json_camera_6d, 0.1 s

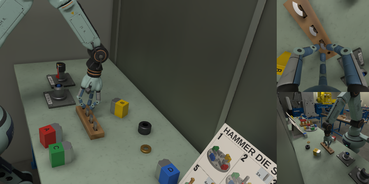R -224 58 1176, -23 88 42, -82 -41 40, 22, tips 0 -19 147, 17 10 147, -17 10 146. Base. Camera 728, 11 -87 -49
{"arm": {"position": [-0.224, 0.058, 1.176], "rotation": [-0.521, 0.253, -0.815, -0.821, -0.408, 0.399], "gripper": 0.022, "thumb": [0.000, -0.019, 0.147], "index": [0.017, 0.010, 0.147], "middle": [-0.017, 0.010, 0.146]}, "base": [0.000, 0.000, 0.000]}

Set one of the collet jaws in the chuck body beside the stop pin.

{"arm": {"position": [-0.225, 0.068, 1.181], "rotation": [-0.522, 0.253, -0.815, -0.821, -0.408, 0.399], "gripper": 0.022, "thumb": [0.000, -0.019, 0.147], "index": [0.017, 0.009, 0.147], "middle": [-0.017, 0.009, 0.147]}, "base": [0.000, 0.000, 0.000]}
